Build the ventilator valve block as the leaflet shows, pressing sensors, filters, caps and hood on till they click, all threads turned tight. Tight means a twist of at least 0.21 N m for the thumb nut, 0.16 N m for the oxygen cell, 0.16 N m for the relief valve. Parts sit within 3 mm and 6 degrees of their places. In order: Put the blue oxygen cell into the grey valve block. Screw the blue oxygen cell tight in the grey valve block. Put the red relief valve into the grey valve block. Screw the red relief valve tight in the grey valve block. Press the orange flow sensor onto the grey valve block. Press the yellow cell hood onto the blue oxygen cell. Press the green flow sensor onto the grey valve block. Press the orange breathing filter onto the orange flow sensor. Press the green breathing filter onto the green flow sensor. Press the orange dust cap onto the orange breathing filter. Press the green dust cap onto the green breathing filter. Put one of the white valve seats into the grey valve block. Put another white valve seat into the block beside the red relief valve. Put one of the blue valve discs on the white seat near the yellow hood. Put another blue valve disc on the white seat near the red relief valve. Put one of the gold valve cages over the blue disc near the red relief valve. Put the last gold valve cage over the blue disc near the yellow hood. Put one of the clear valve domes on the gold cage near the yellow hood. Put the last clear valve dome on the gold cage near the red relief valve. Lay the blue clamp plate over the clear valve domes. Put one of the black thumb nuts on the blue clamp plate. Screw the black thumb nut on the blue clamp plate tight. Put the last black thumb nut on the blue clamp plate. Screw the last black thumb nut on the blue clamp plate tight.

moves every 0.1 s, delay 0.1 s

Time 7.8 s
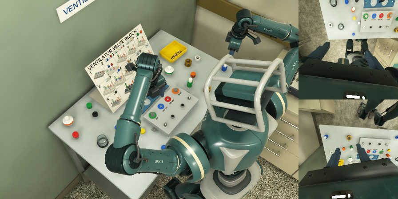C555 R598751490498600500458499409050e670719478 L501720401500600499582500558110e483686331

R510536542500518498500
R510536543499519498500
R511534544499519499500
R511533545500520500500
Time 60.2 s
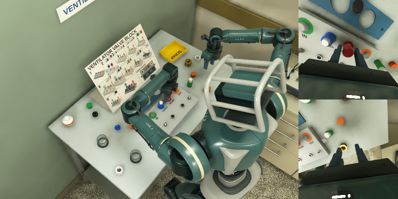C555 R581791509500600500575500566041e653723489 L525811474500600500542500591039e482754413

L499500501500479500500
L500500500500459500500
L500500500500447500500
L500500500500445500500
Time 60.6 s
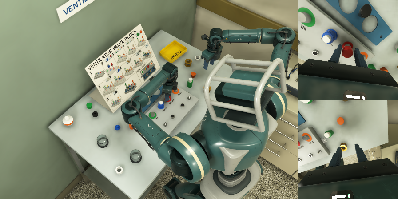C555 R581791509500600500575500566041e653723489 L525811474500600500495500600039e482754413

L500500500500446500500e501508499
L501500500500446499500
L501500500500446500500
L500500500500446500500
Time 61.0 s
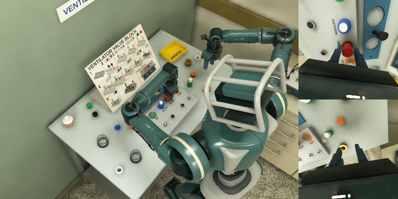C555 R581791509500600500575500566041e653723489 L525811474500600500427500568039e483757413

L500500500500445500500
L499500500500445500500
L500500500499446500500
L500501500500446500500
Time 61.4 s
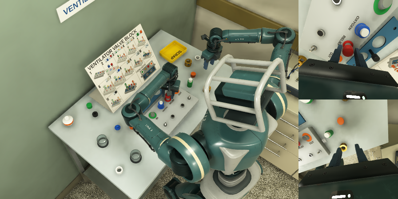C555 R581791509500600500575500566041e653723489 L525811474500600500400500506039e483759412

L500500500500446500500
L500500500500445500500
L500500500500446500500
L500500500500446500500
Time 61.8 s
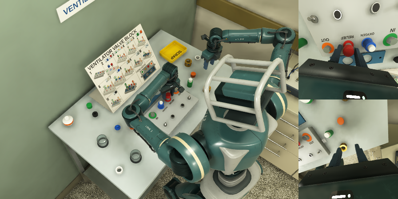C555 R581791509500600500575500566041e653723489 L525811474500600500424500435039e484762412

L500500500500446500500
L500500500500445499500
L500500500500446500500
L500500500499446500500
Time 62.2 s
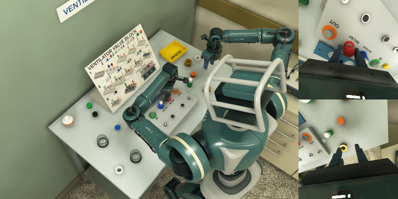C555 R581791509500600500575500566041e653723489 L525811474500600500492500400039e484765412

L500500500499446500500
L500501499500449500500
L501500500500468500500
L500500500500488500500
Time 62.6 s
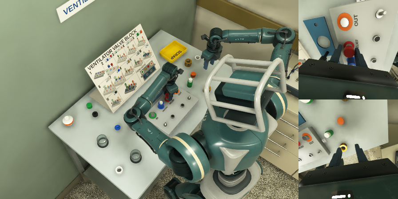C555 R581791509500600500575500566041e653723489 L525811474500600500560500420039e485767412

hold
L500500500500500500483
hold
hold
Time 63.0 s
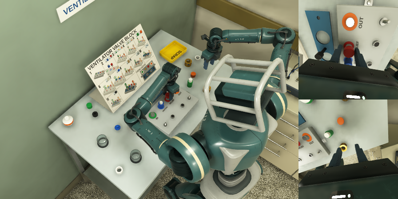C555 R581791509500600500575500566041e653723489 L525811474500600499564499423030e486767412

hold
hold
hold
L499500501501523500500
L499500501501546500500
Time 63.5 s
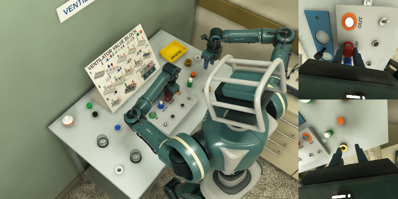C555 R581791509500600500575500566041e653723489 L525811474500600499555499417028e485767412

L499500501501558500500
L499500502501559500500
L499500502501558500500
L499500502501559500500
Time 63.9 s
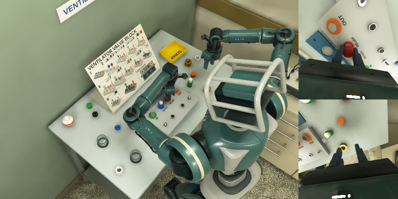C555 R581791509500600500575500566041e653723489 L525811474500600499477499403028e484763412

L499500502501558500500
L499500502501559500500
L499500502501559500500
L499500502501559499500
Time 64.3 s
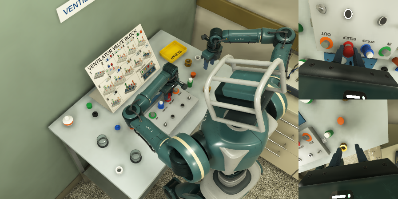C555 R581791509500600500575500566041e653723489 L525811474500600499412499452028e483760412

L499500502501558499500
L499499502501558499500
L499499502501559499500e499498500
L499499502501559499500
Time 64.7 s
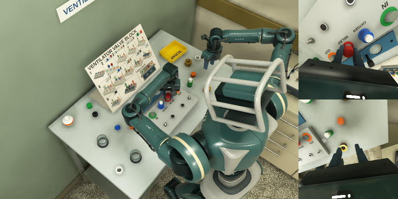C555 R581791509500600500575500566041e653723489 L525811474500600499405500532028e483758413

L499499502501558499500
L499499502500559499500
L500499502500559499500
L500499502500559499500
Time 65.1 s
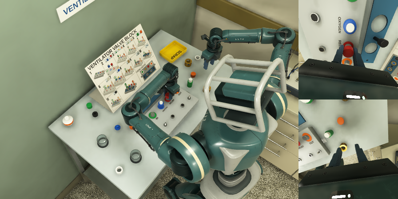C555 R581791509500600500575500566041e653723489 L525811474500600500450500587028e482756413

L500499502500559499500
L500499502500559499500
L500499502500559500500
L500499502500559500500
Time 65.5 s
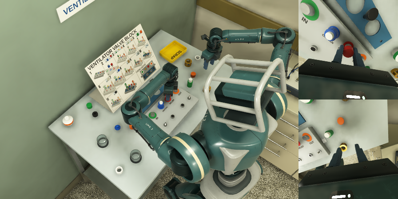C555 R581791509500600500575500566041e653723489 L525811474500600500531500595028e482754413

L499499501500559500500
L499499501500559500500
L499499501500558500500
L499499501500558500500
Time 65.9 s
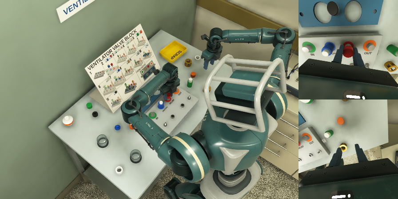C555 R581791509500600500575500566041e653723489 L525811474500600500591500541028e482752413

L499499501500559500500
L499499501500555500510
L499499501500535500500
L500499501500514500500
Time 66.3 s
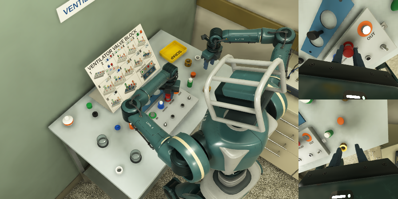C555 R581791509500600500575500566041e653723489 L525811474500600500594500466036e482751413

hold
L500500500500497500500
L500500500500479500500
L500500500500458500500
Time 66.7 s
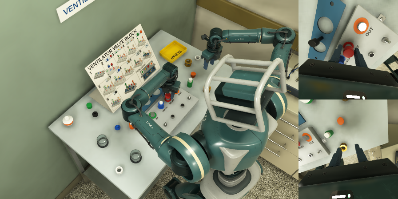C555 R581791509500600500575500566041e653723489 L525811474500600500593500464038e482751413

L500500500500448500500
L500500500500446500500
L500500500500445500500
L500500500500446500500e501507500
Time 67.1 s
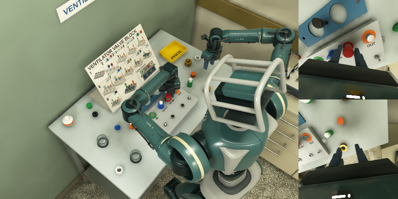C555 R581791509500600500575500566041e653723489 L525811474500600500589500545038e482752413

L500500500500446500500
L500500500500446499500
L500500500500446500500
L500500499500445500500
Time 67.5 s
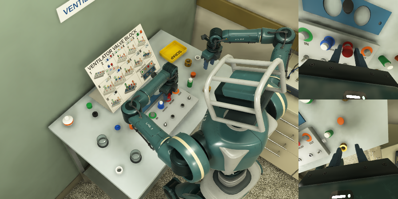C555 R581791509500600500575500566041e653723489 L525811474501600500541500591038e482754413

L500500500500445500500
L500500500500446500500
L500500500500446500500
L500500500500446500500
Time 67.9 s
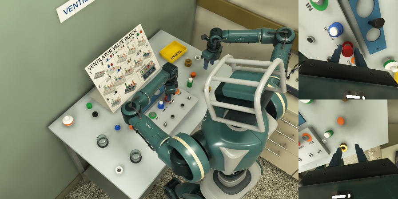C555 R581791509500600500575500566041e653723489 L525811474500600500465500594038e482756413

L500500500500445500500
L500500500500445499500
L500500500500446499500
L500500500500445500500
